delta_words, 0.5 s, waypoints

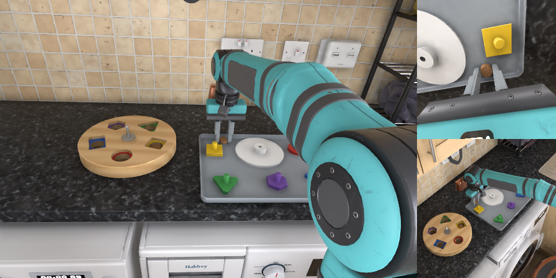R 67 455 712, 0 100 0, -100 0 -7, 26. Camera 476, 3 55 84, 100 -5 0

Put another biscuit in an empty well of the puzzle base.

R left 13 up 33 away 1 tipaway 0 close 2
